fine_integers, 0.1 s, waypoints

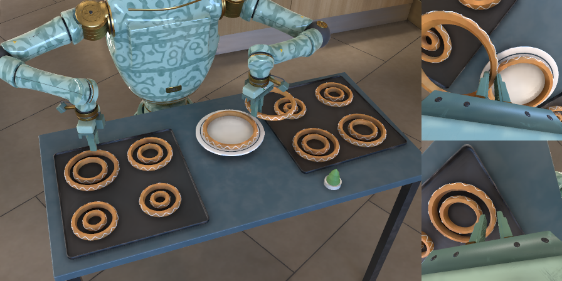R 357 -319 50, 0 0 -100, -94 35 0, 24. L 416 215 91, 0 0 -100, 50 -86 0, 13. Base. Camera 1516 -326 1084, -69 24 -68, 32 95 0
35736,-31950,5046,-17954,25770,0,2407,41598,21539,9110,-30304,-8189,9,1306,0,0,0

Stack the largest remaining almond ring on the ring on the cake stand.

35724,-31953,5013,-18141,25639,-11,2407,42530,18828,9832,-30353,-8189,14,756,-61,-26,-7
